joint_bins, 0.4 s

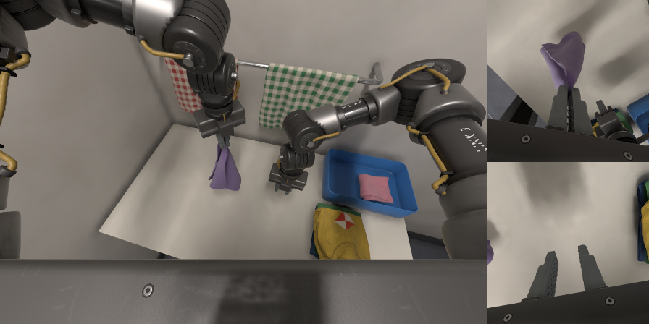R joints 88 19 -114 118 -68 -13 27, 403 -141 162, 0 0 -100, -34 -94 0, 28. L joints 117 8 -107 113 -68 17 40, 449 54 367, 4 -1 -100, 44 -90 2, 4. Torso joints 853. Base. Head 0 56. Camera 121 0 757, 56 0 -83, 0 -100 0

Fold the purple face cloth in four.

128 140 126 137 128 123 130 65 124 117 136 122 122 130 186 0 128 128 128 128 128 128
